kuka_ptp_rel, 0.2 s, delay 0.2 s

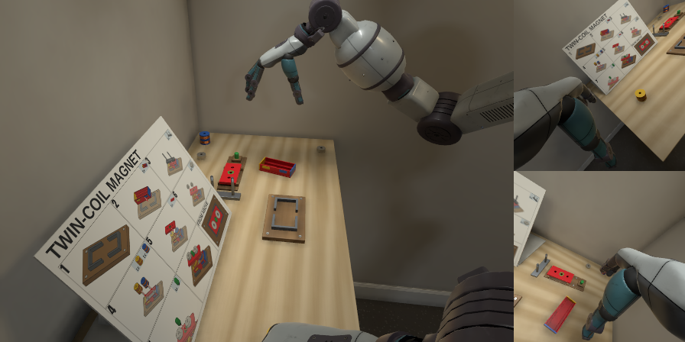R joints 47 39 -1 104 39 -93 9, 725 -441 225, 0 0 -100, 100 0 0, 119, tips 21 -14 152, 30 130 154, 6 130 155. L joints 20 34 5 136 37 -97 14, 522 299 154, 0 0 -100, -98 18 0, 84, tips 21 13 152, 22 -129 153, 9 -54 96. Torso joints 525. Base. Camera 523 478 570, 22 -81 -54, -96 -27 0

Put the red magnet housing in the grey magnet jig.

R: PTP_REL {A1 -1.05, A2 0.20, A3 0.57, A4 1.33, A5 0.20, A6 -0.31, A7 0.44}
L: PTP_REL {A1 0.66, A2 -0.35, A3 -1.14, A4 0.15, A5 -0.78, A6 -0.39, A7 0.59}
L: GRIP(80.6)
L: SET_thumb({thumb_x 0.0, thumb_y -6.2, thumb_z 1.7})
L: SET_index({index_x 0.2, index_y 3.3, index_z 1.3})
